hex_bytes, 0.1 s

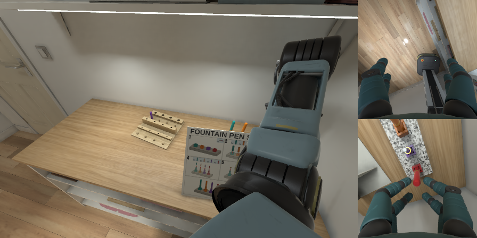R 479 490 477, 0 100 0, 57 0 82, 22, tips 18 -19 131, 19 19 131, -19 18 131, -19 -18 131. L -477 293 80, 0 100 0, 70 0 72, 112, tips 19 66 131, 19 -66 131, -19 -66 131, -19 66 131. Base. Head -46 41. Camera 634, 0 66 75, 100 0 0

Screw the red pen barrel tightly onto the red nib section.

8098347D67EB806539CEA800800800800800800800800800800800800800800800800800800000800800800800800800800800800800800800800800800800800
